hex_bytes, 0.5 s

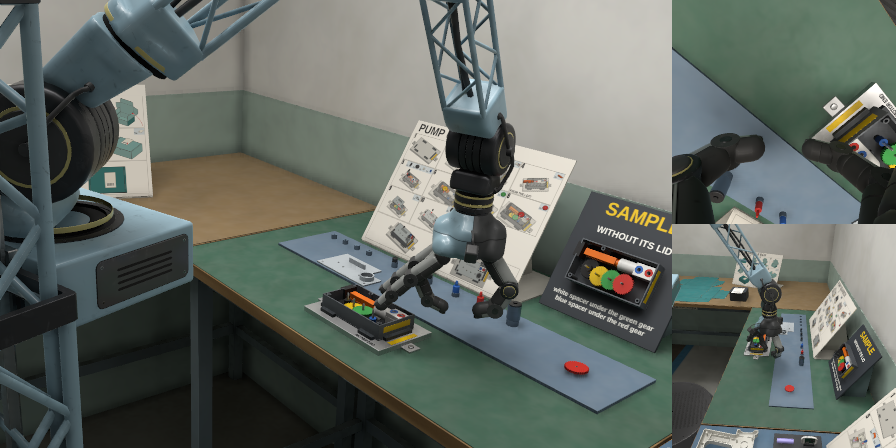R 228 514 1117, -1 100 1, -98 -1 19, 37, tips 0 -32 158, 30 124 157, 0 29 160, -30 124 157. Camera 579, 2 32 95, 100 -5 0

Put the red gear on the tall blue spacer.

92E28683D80481C6BBC14800800800800800800800800800800800800
